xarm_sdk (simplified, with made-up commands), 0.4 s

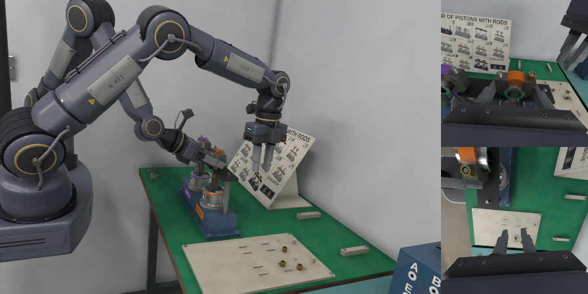R 602 -189 219, 0 0 -100, 99 15 0, 27. L 524 -54 195, 91 -2 -42, -2 -100 0, 74. Base. Camera 152 -910 484, 40 88 -25, 92 -38 10
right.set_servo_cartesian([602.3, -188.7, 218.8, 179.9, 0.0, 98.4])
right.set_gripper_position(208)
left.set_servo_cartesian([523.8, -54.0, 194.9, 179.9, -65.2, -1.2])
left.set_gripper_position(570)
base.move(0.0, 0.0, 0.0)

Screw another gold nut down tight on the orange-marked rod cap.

right.set_servo_cartesian([635.4, -237.6, 170.2, 179.9, 0.1, 128.5])
left.set_servo_cartesian([524.0, -54.2, 195.1, 179.7, -65.2, -1.1])
left.set_gripper_position(495)
base.move(-0.1, 0.0, 0.0)
